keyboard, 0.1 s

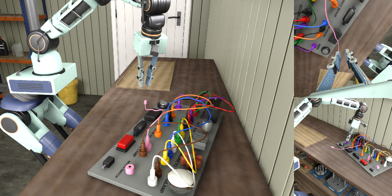R -7 283 794, -11 96 26, -91 0 -42, 19. Base. Camera 446, 0 40 91, 100 0 0

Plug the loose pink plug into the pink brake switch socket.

> d2 f6 w11 i4 e3 j1
